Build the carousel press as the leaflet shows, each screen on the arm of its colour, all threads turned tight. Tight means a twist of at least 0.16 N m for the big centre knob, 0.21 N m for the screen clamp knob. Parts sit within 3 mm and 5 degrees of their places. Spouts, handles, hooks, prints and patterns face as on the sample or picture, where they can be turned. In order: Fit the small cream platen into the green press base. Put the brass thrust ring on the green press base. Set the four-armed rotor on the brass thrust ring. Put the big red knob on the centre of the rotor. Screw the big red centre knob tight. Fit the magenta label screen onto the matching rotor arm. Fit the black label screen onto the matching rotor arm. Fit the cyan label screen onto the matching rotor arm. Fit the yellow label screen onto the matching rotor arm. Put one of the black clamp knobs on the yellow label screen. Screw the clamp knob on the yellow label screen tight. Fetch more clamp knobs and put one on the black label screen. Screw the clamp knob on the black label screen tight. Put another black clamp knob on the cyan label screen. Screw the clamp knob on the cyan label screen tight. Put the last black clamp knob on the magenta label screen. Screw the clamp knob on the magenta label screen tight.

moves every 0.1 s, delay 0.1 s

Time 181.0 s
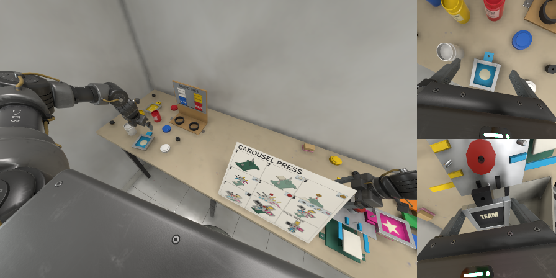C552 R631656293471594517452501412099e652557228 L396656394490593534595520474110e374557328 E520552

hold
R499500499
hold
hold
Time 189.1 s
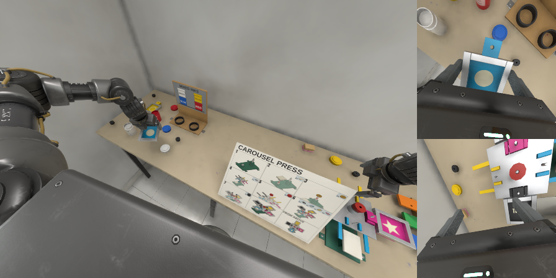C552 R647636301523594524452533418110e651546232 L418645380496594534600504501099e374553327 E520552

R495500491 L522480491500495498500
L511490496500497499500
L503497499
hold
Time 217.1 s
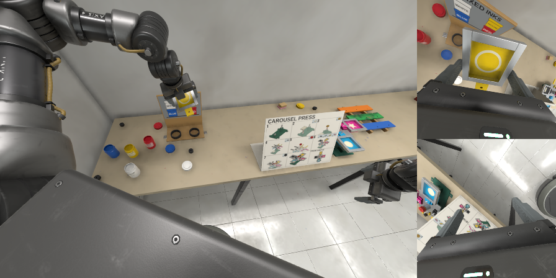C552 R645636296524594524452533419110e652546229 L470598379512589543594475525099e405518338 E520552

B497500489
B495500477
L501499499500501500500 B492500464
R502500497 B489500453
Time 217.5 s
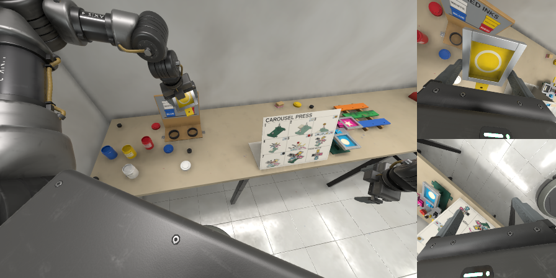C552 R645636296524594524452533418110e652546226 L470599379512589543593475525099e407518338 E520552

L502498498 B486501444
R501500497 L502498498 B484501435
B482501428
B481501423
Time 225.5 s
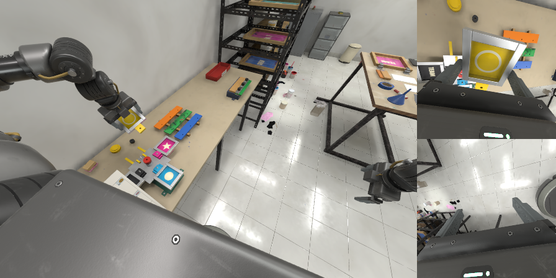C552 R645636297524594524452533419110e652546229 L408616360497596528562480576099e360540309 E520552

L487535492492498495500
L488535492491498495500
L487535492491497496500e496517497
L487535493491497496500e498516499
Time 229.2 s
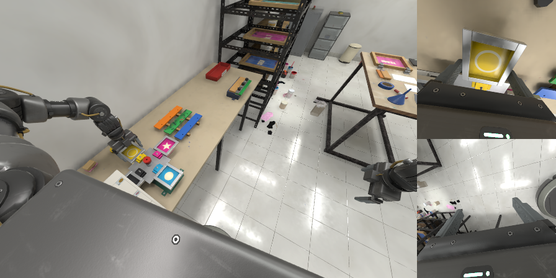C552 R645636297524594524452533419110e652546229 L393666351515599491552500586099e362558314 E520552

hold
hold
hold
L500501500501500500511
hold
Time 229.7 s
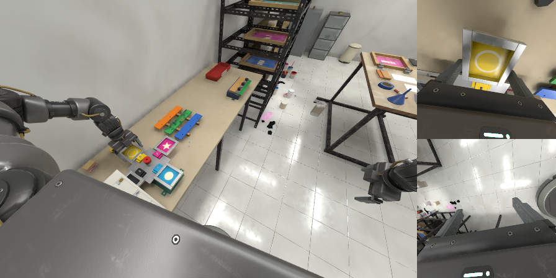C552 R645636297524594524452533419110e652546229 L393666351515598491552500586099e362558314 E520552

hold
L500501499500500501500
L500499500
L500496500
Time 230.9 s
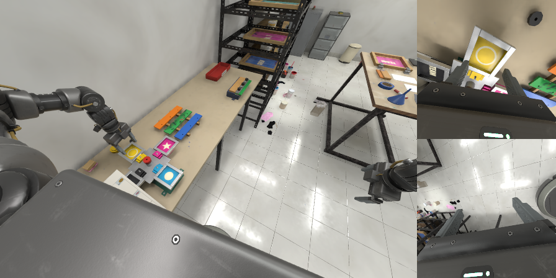C552 R645636297524594524452533419110e652546230 L391654355514599492525504597069e360555312 E520552

L493491513497467504500
L493492513497466504500
L493492513497466504500
L493494513497467504500
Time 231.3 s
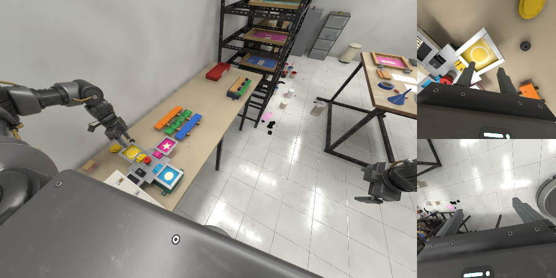C552 R645636297524594524452533419110e652546229 L388651361511599494472509595050e362554314 E520552

L492496513497467504500
L492498513498468504500
L493499513498468503500
L493500512498468503500
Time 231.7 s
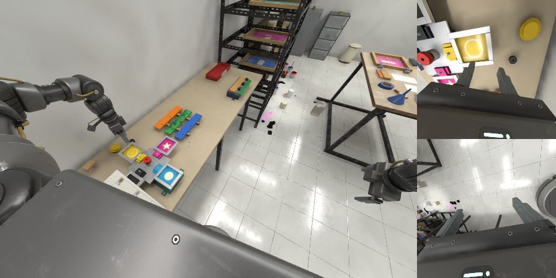C552 R645636297524594524452533419110e652546229 L385649366509599495432510572050e364555316 E520552

L493500512499468503500
L493500513499468504500e507500507
L493500513499469503500e507499508
L493501513499468503500e508500508
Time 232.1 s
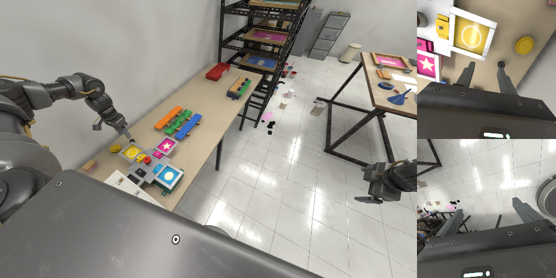C552 R645636297524594524452533419110e652546230 L382650371507600496406508535050e367555320 E520552

L492502513499468503500
L492505513499467503500
L492509513500467502500
L493515513500467502500
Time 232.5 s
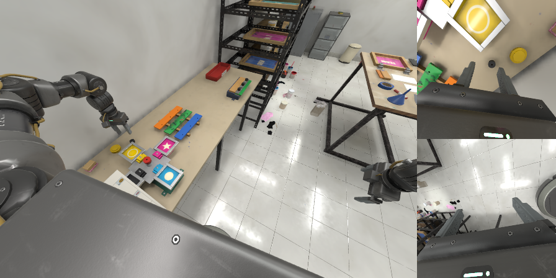C552 R645636297524594524452533419110e652546230 L379652377504600497401504489050e370558323 E520552

L492519513500466502500
L492522513500465503500
L493522513501466503500
L493523513501467502500
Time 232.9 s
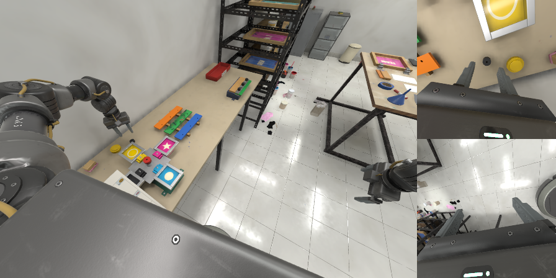C552 R645636297524594524452533419110e652546229 L376660382502600499417501444050e376564328 E520552

L493523512501470502500
L494525509501476501500
L497526506501484501500
L498524504500491501500
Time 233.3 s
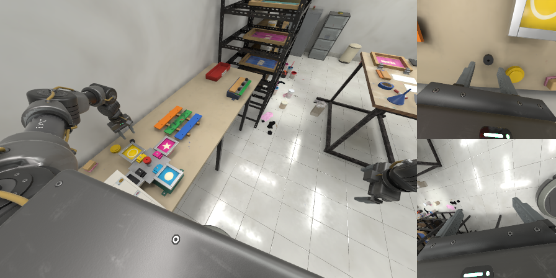C552 R645636297524594524452533419110e652546229 L374670386501600500441500419050e383573332 E520552

L499520502e515512506
L500511500e506505502
L500504500
hold
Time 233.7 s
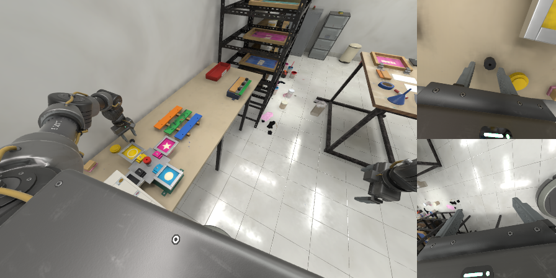C552 R645636296524594524452533419110e652546229 L374676386500600500444500417050e387576333 E520552

hold
hold
hold
L500500499501498500500
L500501497501496500500
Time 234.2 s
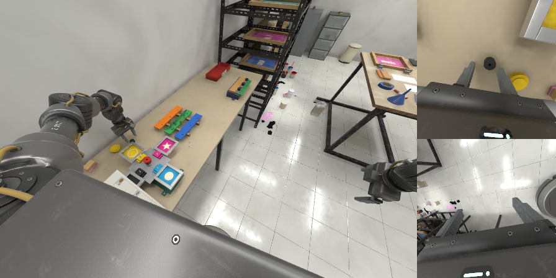C552 R645636297524594524452533419110e652546229 L373676386500600500444500417050e387576334 E520552

L499504494500494500500
L500507494500494500500
L500511496500495500500
L500513498
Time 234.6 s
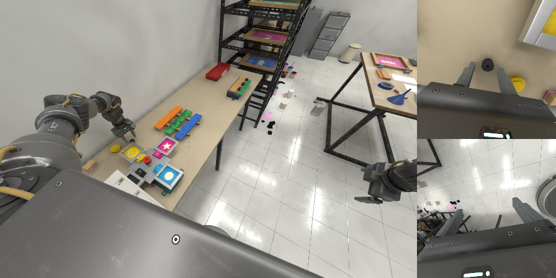C552 R645636297524594524452533419110e652546230 L373678384500600500451500413050e385578332 E520552

L500511500
L500508500
hold
hold
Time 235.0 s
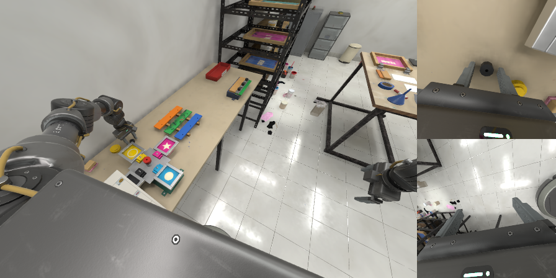C552 R645636296524594524452533419110e652546229 L373682384500600500452500412050e387580332 E520552

hold
L500500500500500500460
L500500500500500500460
L500500500500500500460
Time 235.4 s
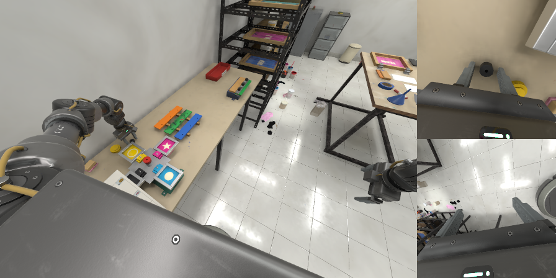C552 R645636297524594524452533419110e652546229 L373682384500600500452500412036e387580332 E520552

L500500500500500500464
hold
hold
L500497499
L500490499
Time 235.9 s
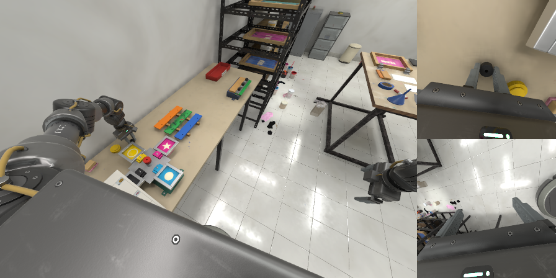C552 R645636297524594524452533419110e652546229 L373682384500600500452500412029e388581332 E520552

L500481500
L500472500
L500472499
L500480500
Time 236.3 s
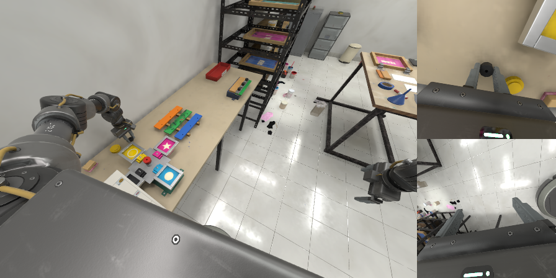C552 R645636297524594524452533419110e652546229 L373674384500600501452501412029e381573330 E520552

L500489500
L500496500
hold
hold
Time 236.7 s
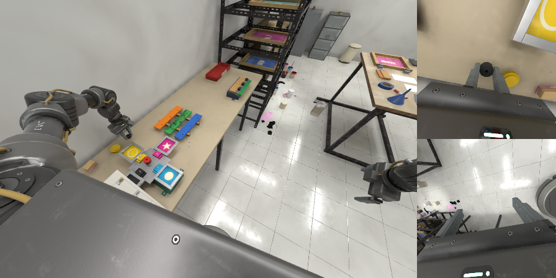C552 R645636297524594524452533419110e652546229 L373670384500600500452500412029e380572330 E520552

hold
L502493497501502500500
L505485495503505501500
L508472490506508503500
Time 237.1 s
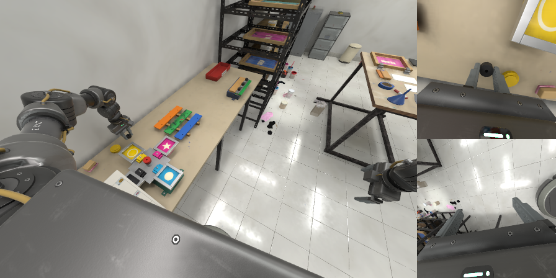C552 R645636296524594524452533419110e652546229 L374668383500600501450501413029e379571329 E520552

L512462485508512505500
L515454482510515506500
L518453480510518507500
L521459477510519509500
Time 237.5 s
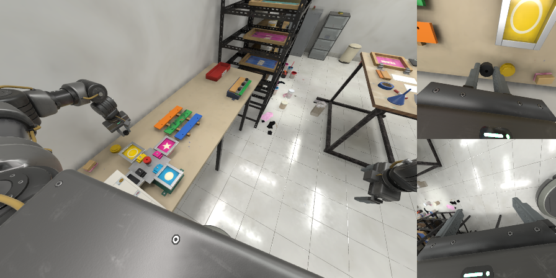C552 R645636297524594524452533419110e652546230 L380650377492598516433507426029e362560314 E520552

L523469474509522509500
L526482470504524508500
L528493467499526506500
L528503467493525504500
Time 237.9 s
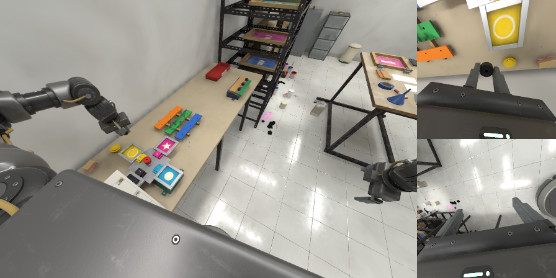C552 R645636297524594524452533419110e652546230 L388641367488596527414504448029e357557307 E520552

L527510467489524502500
L525517470486521499500
L522522473486519498500
L519525476487517497500
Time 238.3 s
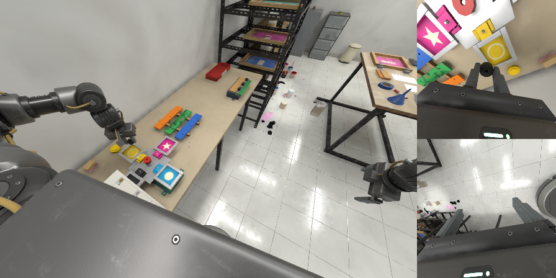C552 R645636297524594524452533419110e652546230 L398645354494599516402497478029e357558308 E520552

L517524477489515497500
L514521481491513497500
L511516485493510498500
L506509491496505499500
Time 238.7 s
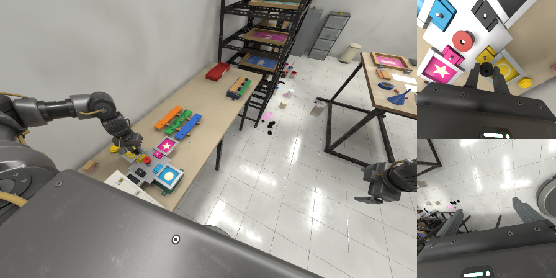C552 R645636297524594524452533419110e652546229 L405655345500600501400500501029e361562312 E520552

hold
hold
L500499500
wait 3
L500501500
L500503500
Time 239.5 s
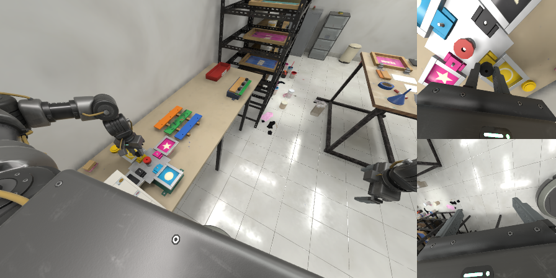C552 R645636297524594524452533419110e652546229 L406656344500600500400500502029e361562312 E520552

L499504500
L499505500
L499506500
L500506499
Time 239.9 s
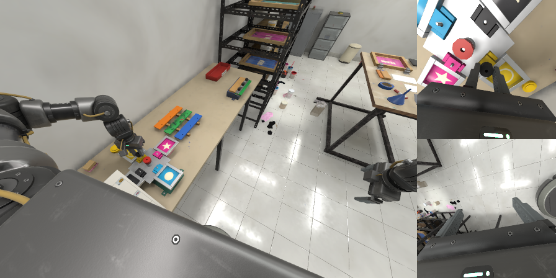C552 R645636297524594524452533419110e652546229 L406658344500600500400500502029e362563313 E520552

L500504500
L500503500
hold
hold
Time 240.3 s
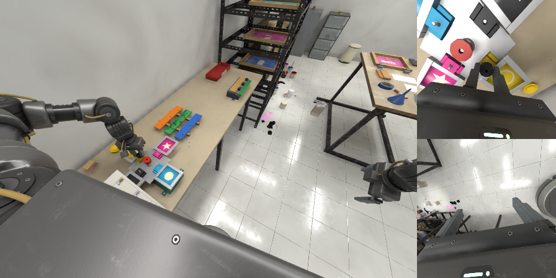C552 R645636297524594524452533419110e652546229 L406660344500600500400500502029e362564313 E520552

hold
L500501500
L500503500
L500503500
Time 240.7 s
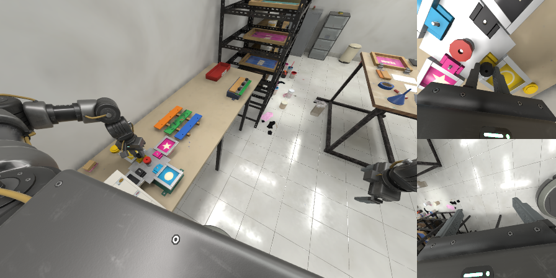C552 R645636297524594524452533419110e652546230 L406660344500600500400500502029e362564313 E520552

L500502500501503500500
L500502500500513500500
L500502500500525500500e501497502
L500502500500540500500
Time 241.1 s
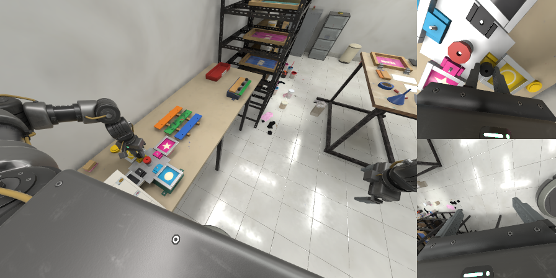C552 R645636297524594524452533419110e652546230 L406660344500600500402500519029e362563313 E520552

L501502500500551500500
L500502500500556500500
L500502500500557500500
L500502500500557500500
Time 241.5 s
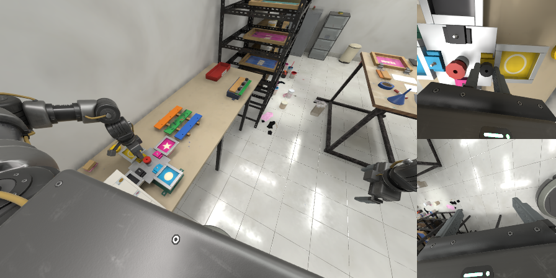C552 R645636297524594524452533419110e652546230 L406660344500600500440500580029e362563313 E520552

L500502499500558500500
L500502499500559500500e502499502
L500502499500558500500
L500502499500558500500
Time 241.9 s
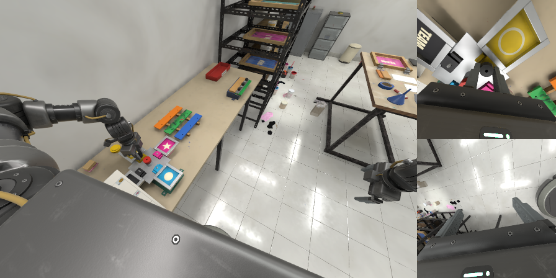C552 R645636297524594524452533419110e652546230 L406661344500600500516500599029e362563313 E520552

L500502499500558500500
L500502499500558501500
L500502500500558500500e502497503
L500502500500558500500
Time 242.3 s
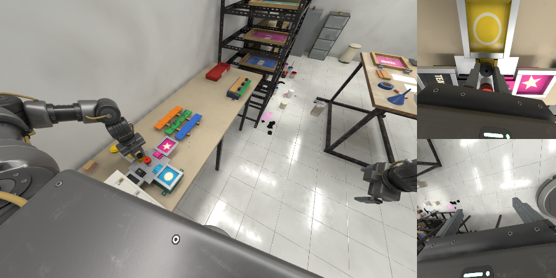C552 R645636297524594524452533419110e652546230 L406661344500600500582500557029e362562314 E520552

L500502500500558500500
L500502499500558500500
L500502499500558500500
L500502499500558500500
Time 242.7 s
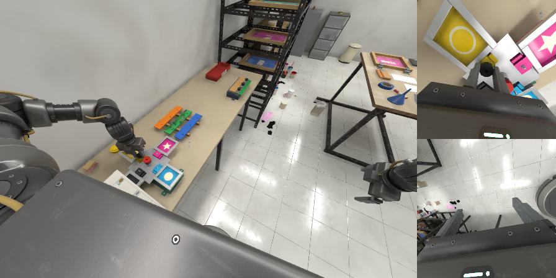C552 R645636297524594524452533419110e652546230 L406660344500600500598500480029e362562314 E520552

L500502500500558500500
L500502500500558500500e501497502
L500502500500558500500
L500502500500558500500
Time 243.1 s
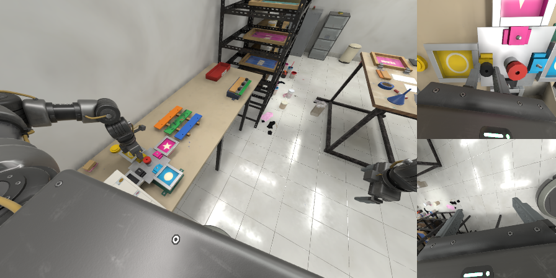C552 R645636297524594524452533419110e652546230 L406660344500600500554500416029e362561314 E520552

L500502500500558500500
L500502500500557500500
L500502500500556500500
L500502500500549500500
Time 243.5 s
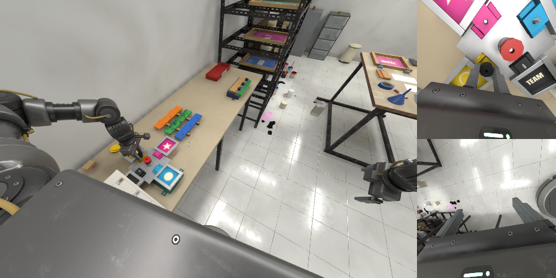C552 R645636297524594524452533419110e652546230 L406660344500600500478500402029e362561314 E520552

L500502500500537500500
L500502500500521500500
hold
L500502500500502500500
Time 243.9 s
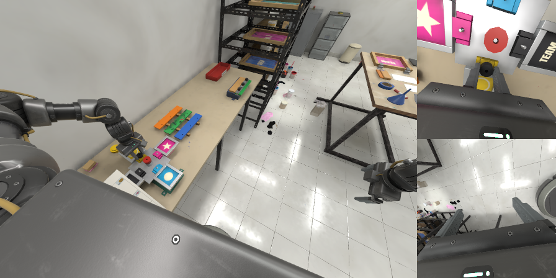C552 R645636297524594524452533419110e652546230 L406660344500600500447500415029e362561314 E520552

hold
hold
L500501500500488500510e501496502
L500500500500475500509
L500500501501461500500
